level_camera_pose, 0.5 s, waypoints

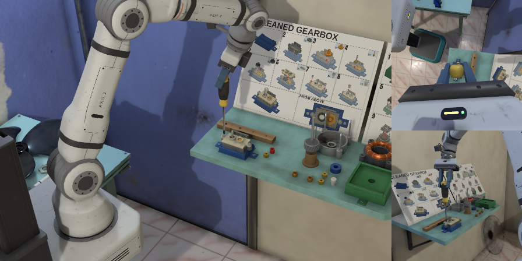R 25 877 1475, -36 92 12, 32 0 95, 31. Camera 1108, -3 58 82, 100 5 0
R506719619464592512532500595031

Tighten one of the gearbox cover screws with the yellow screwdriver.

R505721619464592512532500595022
